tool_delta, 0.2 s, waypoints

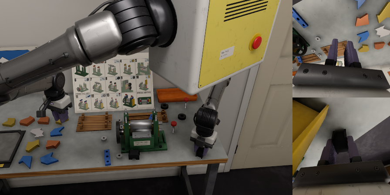R 231 798 752, 0 100 0, 86 0 -52, 29. L -345 641 782, 1 100 0, -90 0 43, 18. Base. Camera 830, 0 57 82, 100 1 0

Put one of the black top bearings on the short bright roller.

R500500492500500500471 L500500500 B500500500
